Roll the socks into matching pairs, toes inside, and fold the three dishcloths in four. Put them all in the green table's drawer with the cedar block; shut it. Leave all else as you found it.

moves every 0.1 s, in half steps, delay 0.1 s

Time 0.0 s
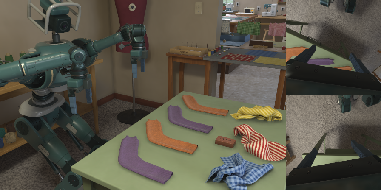C521 R436612510500600499531500595110e367568482 L494597583501600500531500595110e479556656

hold
L502500514
L502502536
L505502557
L505504570
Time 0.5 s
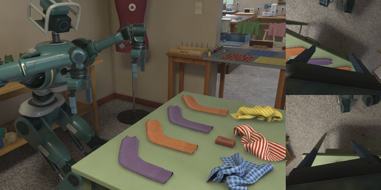C521 R436612510500600499531500595110e367568482 L494598590501600500531500595110e480557662

L504504578
L504504587
L505504594
L506506601e485510593
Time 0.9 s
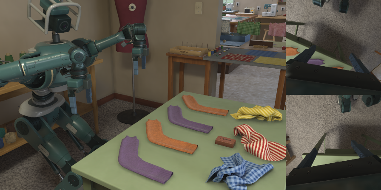C521 R436612510500600499531500595110e367568482 L495599608501600499531500595110e479559680

L507506603e479512592
L507504603501500502500e474516589
L507506603e470518584
L506506601
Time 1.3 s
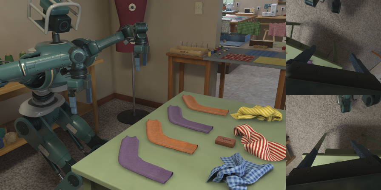C521 R436612510500600499531500595110e367568482 L497600629501600499531500595110e474562699

L506504601
L506504595
L505506588
L506506583
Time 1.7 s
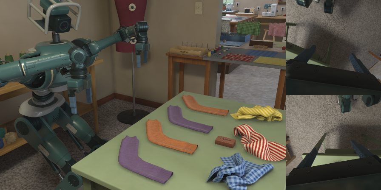C521 R436612510500600499531500595110e367568482 L498601650501600500531500595110e466568715

L505504573501500502500
L503502561
L503502543
hold
